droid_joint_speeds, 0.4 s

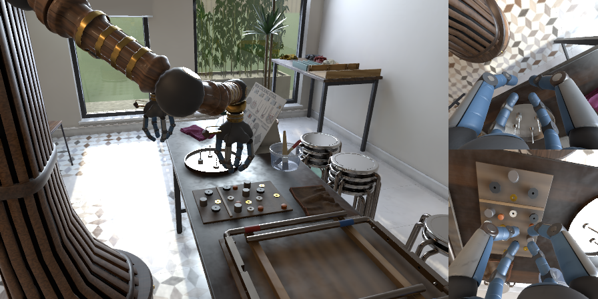R joints 41 61 -104 95 59 -80 7, 633 -131 131, 0 1 -100, 60 80 1, 33, tips 0 -26 179, 27 0 179, 0 26 178, -26 0 179. L joints 85 60 -129 127 42 -82 -19, 397 289 109, 0 0 -100, -26 97 0, 40, tips 0 30 179, 30 0 179, 0 -30 179, -30 0 179. Torso joints 501. Base. Camera 306 -1192 685, 24 88 -40, 97 -26 1

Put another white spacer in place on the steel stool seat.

[0.34, 0.02, 0.00, -0.08, 0.02, 0.05, -0.08, 0.83, 0.000, 0.000, 0.000, 0.000, 0.000, 0.000, 0.000, 0.000, 0.000, 0.000, 0.000, 0.000, 0.00, 0.00, 0.00, -0.01, 0.00, 0.00, 0.00, 0.79, 0.000, 0.000, 0.000, 0.000, 0.000, 0.000, 0.000, 0.000, 0.000, 0.000, 0.000, 0.000, 0.002, 0.000, 0.000, 0.000]
